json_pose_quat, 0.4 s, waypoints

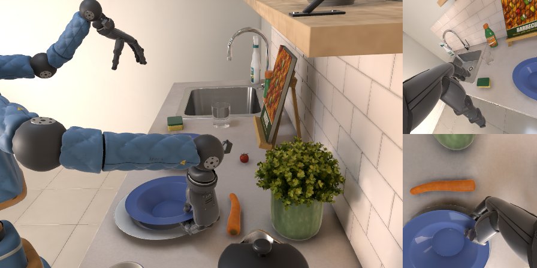R 386 -609 50, 0 79 -61, 0 -61 -79, 2, tips 15 34 122, 24 53 125, 6 53 124, -13 54 120. L 597 -30 310, 0 0 -100, -100 0 0, 96, tips 17 13 122, 29 -106 123, 6 -107 125, -18 -107 121. Camera -41 -1174 558, 59 70 -39, 75 -66 -6
{"right": {"position": [0.386, -0.609, 0.050], "rotation": [0.439, -0.898, -0.001, 0.001], "gripper": 0.002, "thumb": [0.015, 0.034, 0.122], "index": [0.024, 0.053, 0.125], "middle": [0.006, 0.053, 0.124], "ring": [-0.013, 0.054, 0.120]}, "left": {"position": [0.597, -0.030, 0.310], "rotation": [0.000, 0.708, -0.707, -0.001], "gripper": 0.096, "thumb": [0.017, 0.013, 0.122], "index": [0.029, -0.106, 0.123], "middle": [0.006, -0.107, 0.125], "ring": [-0.018, -0.107, 0.121]}}

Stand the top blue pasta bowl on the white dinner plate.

{"right": {"position": [0.386, -0.641, 0.060], "rotation": [0.437, -0.899, -0.001, 0.000], "gripper": 0.019, "thumb": [0.016, 0.030, 0.123], "index": [0.025, 0.065, 0.124], "middle": [0.006, 0.065, 0.124], "ring": [-0.014, 0.062, 0.121]}, "left": {"position": [0.597, -0.030, 0.311]}}
